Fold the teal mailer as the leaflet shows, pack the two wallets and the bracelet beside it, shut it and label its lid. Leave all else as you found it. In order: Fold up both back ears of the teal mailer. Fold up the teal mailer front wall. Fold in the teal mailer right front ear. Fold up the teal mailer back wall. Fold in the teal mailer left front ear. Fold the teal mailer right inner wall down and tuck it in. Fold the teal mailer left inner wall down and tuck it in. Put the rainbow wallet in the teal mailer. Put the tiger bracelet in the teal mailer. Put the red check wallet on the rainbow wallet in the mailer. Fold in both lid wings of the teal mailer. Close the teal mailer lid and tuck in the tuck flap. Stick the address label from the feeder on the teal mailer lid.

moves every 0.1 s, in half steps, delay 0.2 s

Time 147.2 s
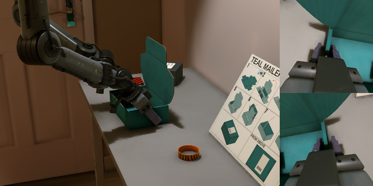C521 R507674631556581520534500406034e427585560 L488675684549584524535506407034e387586694

R497484490497500499500 L477494495497502490500
R474460489504500505500 L463472490494502495500
R461442489499500517500 L458448486490500509500
R471432486493498525489 L470430491490500522540
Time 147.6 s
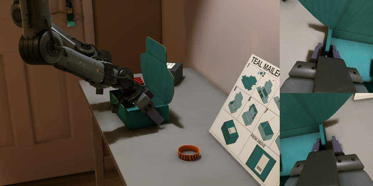C521 R508671629556581519534498406037e425584557 L485673683554582521534502406034e381586696

R490438482491490519500 L480438508496508520540
R501458468490480509500 L480458529502518512540
R510476451487466506500 L474476556505532511540
R517488434483454507500 L468486577506544513540
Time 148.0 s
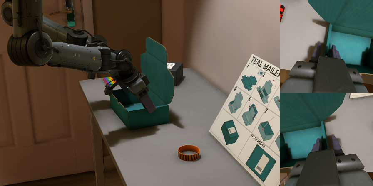C521 R502658626543589517539499408035e423582549 L479661683544589515530501405034e373584702

R522496424482446510500 L465494589507550515540
R524502421482442510500 L464500593509552516500
R530506421482442510500 L468506592509552516500
R534510422482442510500 L472510592507554517500
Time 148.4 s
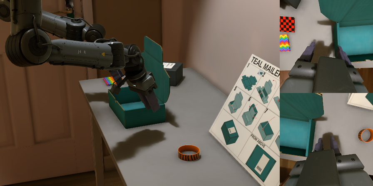C521 R506656611532593519569491428026e426579542 L471658700538592506497508400087e365581713

R535512424482442510500 L480512590507554517500
R535512424482444510500 L484512589507554517500
R536512426480444510500 L483512587508554518500
R534512427480442510500 L484512589510552518500
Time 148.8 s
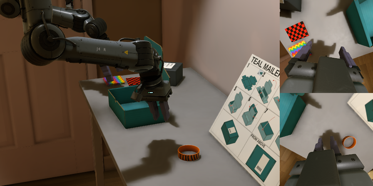C521 R513658594517597517593489466026e441575538 L466660720528596499457511410094e369579722

R536512426482442510500 L484512589509552516500
R534514427482444508500 L484514589507554517500
R528522437483452507500 L484514589507554517500
R522530451487464506500 L485514586509550516500
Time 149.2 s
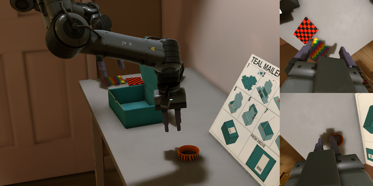C521 R521661578505600508599494510026e457569536 L462663740515599497424509436094e379574736

R514536471493478504500 L485522574509542514500
R506538486496490501500 L488530556505534511500
R501526496 L492536534504520507500
L498538513501508504500
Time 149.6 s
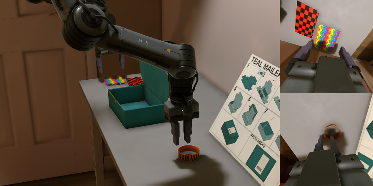C521 R525668568500600500594500534026e464567539 L459667757503600499406502467094e389569744

L500526500
hold
L499500503502500499500
hold
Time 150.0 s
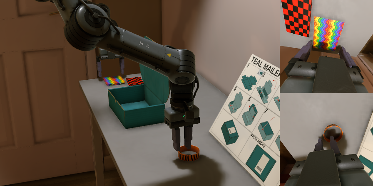C521 R525670568500600500594500534026e463567539 L459673760500600500404500473094e393569744

hold
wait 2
L501498497
hold
hold
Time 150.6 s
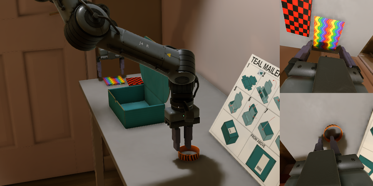C521 R525670568500600500594500534026e463567539 L458673760500600501404500473094e392569744

hold
R491508505500502500500 L505510496
R484516509501504502500 L511518495498500501500
R488528508 L509522495
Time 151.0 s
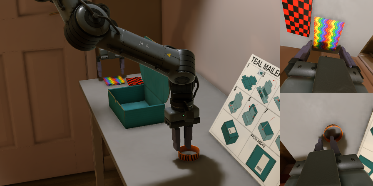C521 R525670569501600500594500533026e463567539 L459674760500600501404500473094e393569743

R499534503 L504524501
R500530500 L500520500
R498520501 L500512500
R500510500
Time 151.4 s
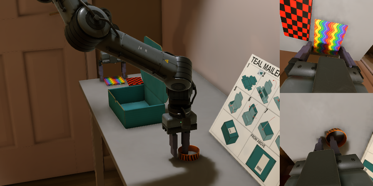C521 R523677570499600500595501532026e463569543 L460679759500600500404500473094e397570742

hold
hold
R500500500500500500495 L497506499500500500495
hold
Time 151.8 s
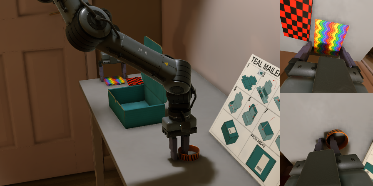C521 R523678570500600500595500532026e464569543 L460679759500600500404500473094e397570741

hold
hold
R499500498500500500495
L499506498500500500495
R499500498500500500495
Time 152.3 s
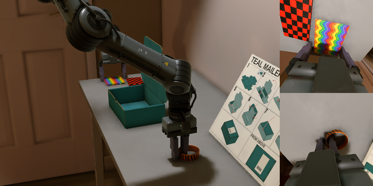C521 R523678570500600500595500532016e464569544 L460679759500600500404500473088e397570741

L497506499500500500495
R500498500500500500497
hold
R499500498500500500497
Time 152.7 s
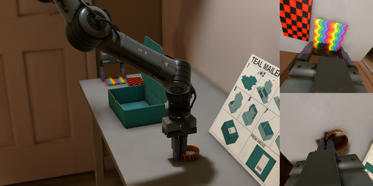C521 R523678570500600500595500532006e464569543 L460679759500600500404500473084e397570742

hold
R499500498
R500492500 L497498499
R500484500 L497488499
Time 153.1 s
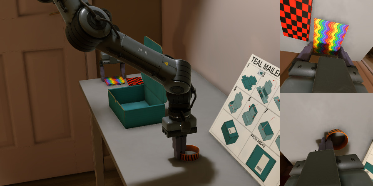C521 R523678570500600500595500532005e464569543 L460679759500600500404500473084e397570742

R499472498500500500505 L500472500
R500462500 L501460502
R500458500 L500458500
R500462500 L499462498
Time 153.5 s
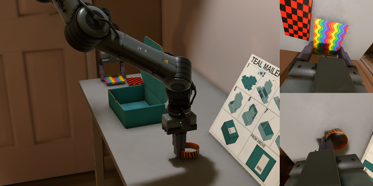C521 R523673569500600500595500532005e462568540 L460675759500600500404500473084e394569743

R500478500 L500478500
hold
L500500500
R500500500
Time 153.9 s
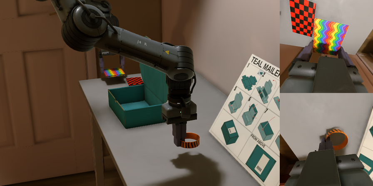C521 R523667570500600500595500533005e462567538 L460668759500600500404500473084e392568745

hold
hold
R494494508 L504478478
R488486516 L510456453499498498500
R486480521 L513452433
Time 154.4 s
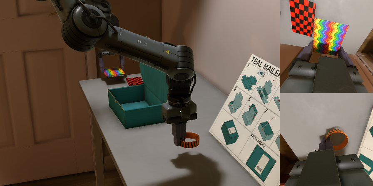C521 R523666570500600500595500532005e462567537 L460666757500600500404500473084e391568744

R484478524 L517460419
R486476528 L521472405500498500500e506526465
R482478529 L523482399e511530455
R481480527 L520490395500498500500
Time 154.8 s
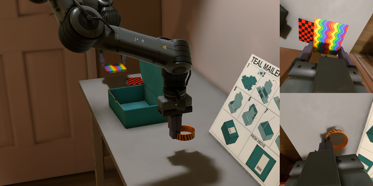C521 R519661576500600500595500532005e460568537 L464657740501600500404501472084e390572740

R482480529 L520490397499498498500
R482482531 L522490397
R480486531 L522490397500498500500
R480490531 L524490396500498500500
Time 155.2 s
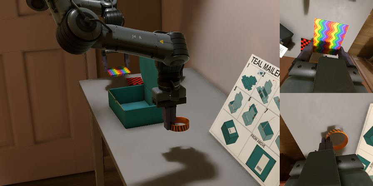C521 R515657582500600500595500532005e458569537 L469655717502600500404502471084e393577730

R480490531 L528494397499498498500
R479492532 L532496400
R479494534 L534500401
R479496534e489514518 L535504405499498498500
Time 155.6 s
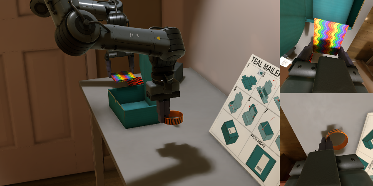C521 R511655589500600500595500532005e457571540 L475653695503600500405503469084e400581718

R479494534 L531514413
R477494534 L521538435
R479494534 L515562460
R479496534 L507586483
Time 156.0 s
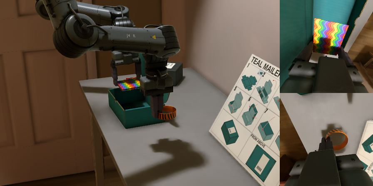C521 R506654596500600500595500532005e455573543 L482658676503600500405503468084e409581711

R479496534 L501596497
R479494534e504504513 L499570504
R479494534e513498508 L499536504
R482496531e518494505 L501516504
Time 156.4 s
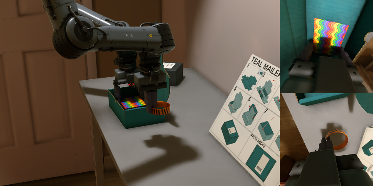C521 R501652604500600500595500532005e455575547 L483675674503600500405503468084e415579712

R484496528e518492503 L501510502502500499510
R486496523e516494503
R488498516e511496503
R494500508e507498502
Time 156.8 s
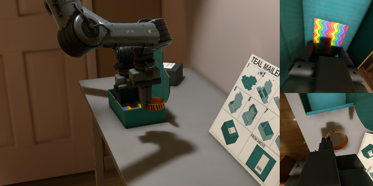C521 R498652610500600500595500532005e458574548 L483677674504600501405504468084e415579711

hold
hold
hold
hold
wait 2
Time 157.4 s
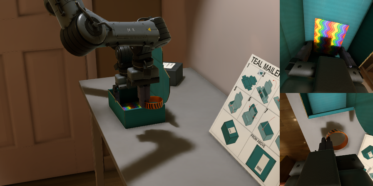C521 R497652611500600500595500532005e459573548 L483677675504600501405504468093e416579711

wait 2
L497466499
L497430499
L500408506
L497404516498500501495
L487426544
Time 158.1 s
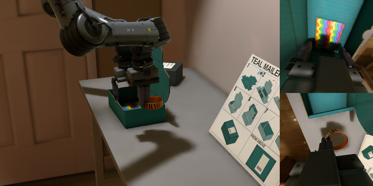C521 R497652611500600500595500532005e459573548 L482665675504600501405504469094e411580713

R497498505 L475458573501502502500
R488496529501500496500e513498507 L465482597
R478492557e526494517 L463496608501504502500
R469492583501500496500e538492541 L462502614501504502494
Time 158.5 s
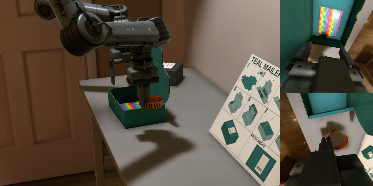C521 R496651613501600500595499532005e460573549 L477654689503600500405503469089e402582715

R464498599e544492562 L473502613501504502500
R462506598e537498570 L495508611501506502500
R467516588 L519514607500506500500
R478544563502500499500 L534518609500506500500
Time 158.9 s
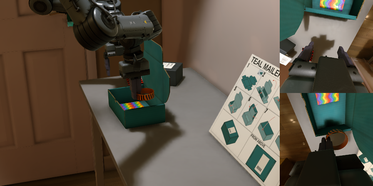C521 R488651633503600501595497532005e468572561 L472655713502600500404502473083e397578728

R486576536 L538518610501508502500
R495598510 L542518606499508503500
R500604500 L541520604499506503500
R502574499 L533526592500506500500
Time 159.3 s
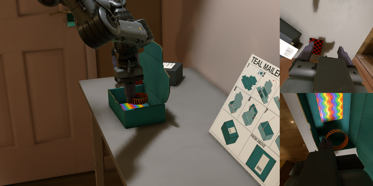C521 R485666642503600501595497532005e467574569 L479659737501600500402501479083e406571737

R501538497 L527534573
R501516496 L516540543502502499500
R499510498500500500515 L507540517
L501528502
